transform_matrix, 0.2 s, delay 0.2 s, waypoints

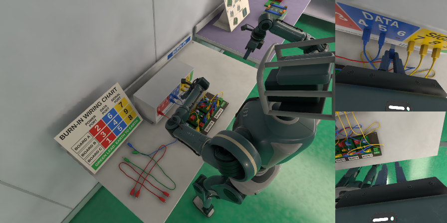R 377 -368 339, 9 2 -100, 28 -96 1, 22. L 521 -41 98, 48 12 -87, 24 -97 0, 13. Base. Camera 10 550 1055, 42 -38 -82, -66 -75 1
right matrix: 0.957 0.278 0.086 0.377 0.278 -0.960 0.018 -0.368 0.088 0.007 -0.996 0.339; gripper: 0.022
left matrix: 0.846 0.236 0.478 0.521 0.205 -0.972 0.116 -0.041 0.492 -0.001 -0.871 0.098; gripper: 0.013
base: 0.000 0.000 0.000

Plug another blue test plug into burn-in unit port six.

right matrix: 0.957 0.278 0.086 0.377 0.278 -0.960 0.018 -0.368 0.088 0.007 -0.996 0.340
left matrix: 0.851 0.223 0.475 0.520 0.193 -0.975 0.112 -0.034 0.488 -0.004 -0.873 0.102; gripper: 0.000
